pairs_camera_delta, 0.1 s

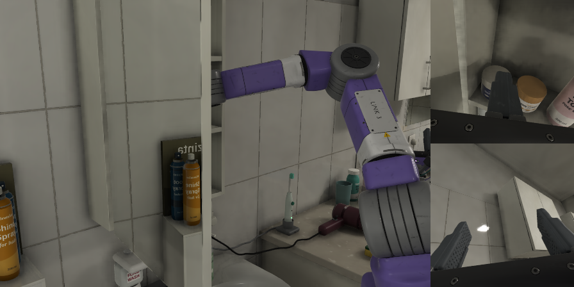R 621 -36 1264, 10 -92 38, 99 6 -11, 94. L -198 -83 944, -81 13 57, 54 -19 82, 0. Camera 1530, 0 -97 -23

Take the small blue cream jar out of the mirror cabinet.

R: position x=+0 y=+0 z=+0 | L: position x=-35 y=+0 z=+17 rotation rx=+0.2 ry=-0.6 rz=-0.3
